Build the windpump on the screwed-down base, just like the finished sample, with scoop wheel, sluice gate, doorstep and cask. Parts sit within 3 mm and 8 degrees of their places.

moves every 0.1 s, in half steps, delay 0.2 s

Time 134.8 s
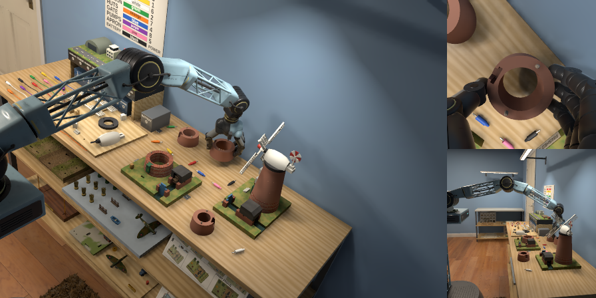C536 R544760613500598522600498509096t500438676i530549678m500558678r470550678e461649532

R441456470498458501500
R427452460498450501500
R413454452498446501500
R404462451498442501500
R399470448498440501500
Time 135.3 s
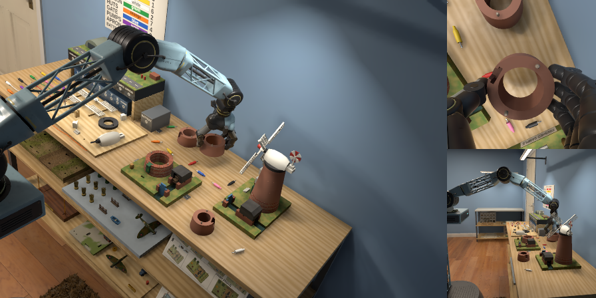C536 R530750605493598521591497541096t500438676i530549678m500558678r470550678e456632528

R399478447499440503500
R396486445497440503500
R396494445496440501500
R397500447496442501500
R404502451496446501500
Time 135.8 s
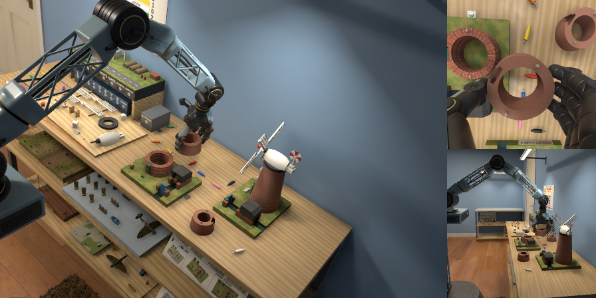C536 R504744591485598514558497582096t500438676i530549678m500558678r470550678e450610518

R420504458498454501500
R435508466498462501500
R453510474499474503500
R473512484499484503500
R487512492499492503500
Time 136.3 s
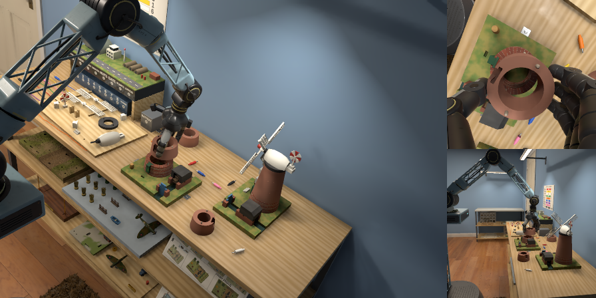C536 R483745580481598506520498598096t500438676i530549678m500558678r470550678e444599512

R495512498
R500508500
R500506500
hold
hold
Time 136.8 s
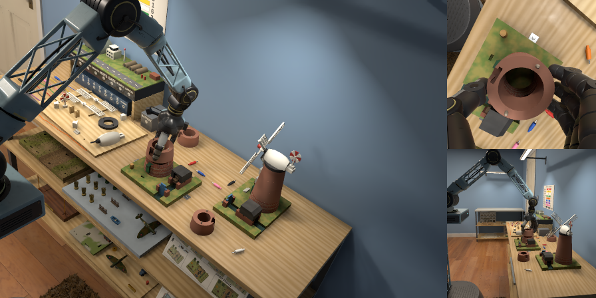C536 R480747579480598505515499599096t500438676i530549678m500558678r470550678e444600512

hold
R502502499
R502504499
R502506499
R502508499
R501510497502498499500
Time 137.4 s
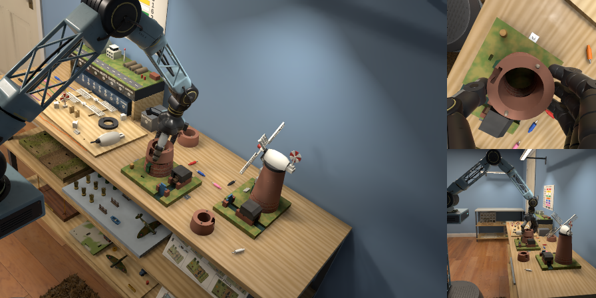C536 R480748579480598504515499599096t500438676i530549678m500558678r470550678e444600512

R501512497
R499512498
R500512500
R500510500
R500510500
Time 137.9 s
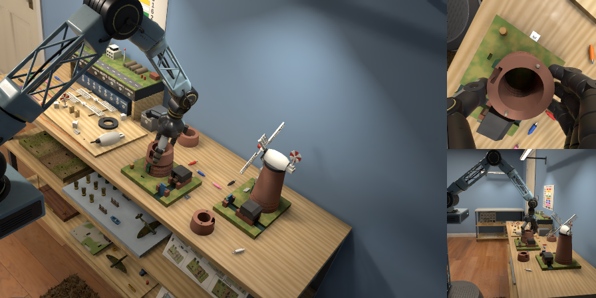C536 R481751579480598505514498599096t500438676i530549678m500558678r470550678e446601513

R500508500
R500506500
hold
R500502500
hold
hold
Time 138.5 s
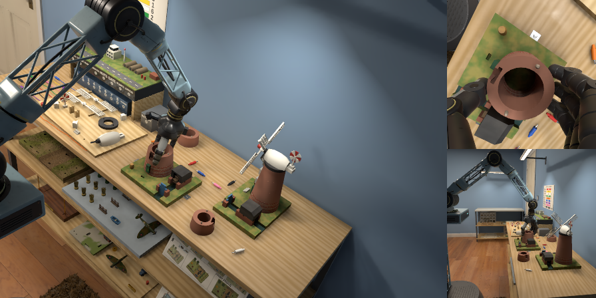C536 R481752579480598505514498599097t500438676i530550678m500558678r470551678e446602513

R500504500t500517500i500492500m500489500r500491500
Rt500499500i500499500m500500501r500499500
Ri500501500m500501500r500501500
hold
Rt500501500i500501500m500501500r500501500
Rt500499500i500501500m500501500r500501500
Rt500496500i500505500m500505500r500505500
Rt500492500i500514500m500508500r500514500
Rt500489500i500519500m500510500r500517500
Rt500493500i500514500m500508500
Rt500497500m500504500r500506500
Rt500501500i500501500m500500499
